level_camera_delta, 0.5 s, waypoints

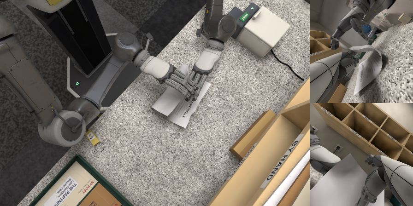R 80 847 256, 56 69 -45, 54 -72 -44, 104, tips 6 -36 117, 25 137 116, 7 138 117, -12 139 113. L 162 936 286, 0 80 -60, 56 50 66, 37, tips 30 -105 101, 29 -154 104, 5 -162 114, -19 -156 105. Camera 953, -1 97 23, 100 1 0

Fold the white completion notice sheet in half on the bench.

R500500500t500500500m500500500r500500501 L539508531521490483501t500501500i500500500m500496495r500500500
